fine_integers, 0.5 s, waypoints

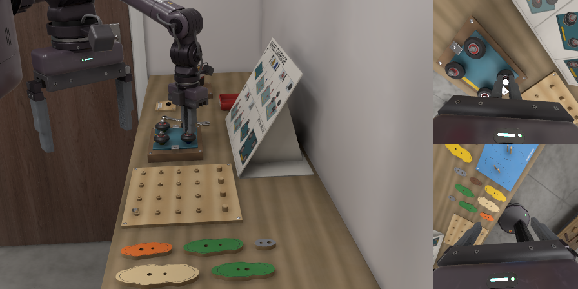R 374 -261 312, 0 0 -100, -74 -68 0, 110. L 446 380 66, 0 0 -100, 75 -66 0, 12. Base. Camera 589 -914 571, -5 92 -39, 100 4 -2
37355,-26088,31210,28720,-12612,0,11000,44575,37951,6628,28655,12869,-47,1213,0,0,0

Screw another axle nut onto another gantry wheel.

37337,-26095,31229,28728,-12618,-1,11000,44719,37560,6634,31262,-2863,43,802,-18,13,-4
